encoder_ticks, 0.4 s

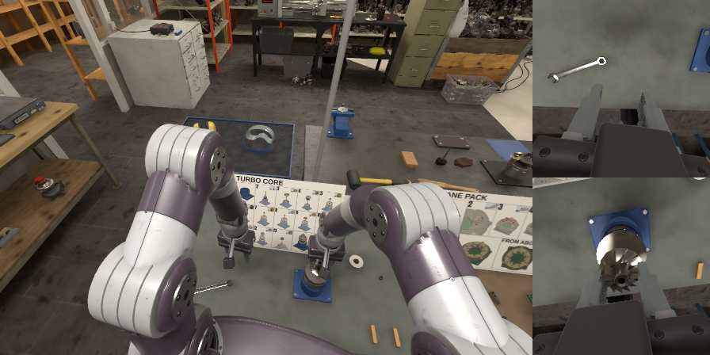R joints -24 17 48 90 0 24 14, 383 -46 1070, 1 0 -100, 18 -98 0, 40. L joints 2 9 40 116 0 14 -2, 331 199 1093, 1 0 -100, 0 -100 0, 46. Torso joints 912. Base. Camera 20 23 1790, 67 19 -72, 28 -96 0
1776,2238,2593,3076,2046,2327,2207,40,2070,2148,2508,3373,2045,2207,2027,46,912,0,0,2048

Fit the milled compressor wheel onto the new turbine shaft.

1775,2281,2609,3053,2046,2291,2207,30,2071,2147,2508,3373,2045,2207,2027,46,912,0,0,2048
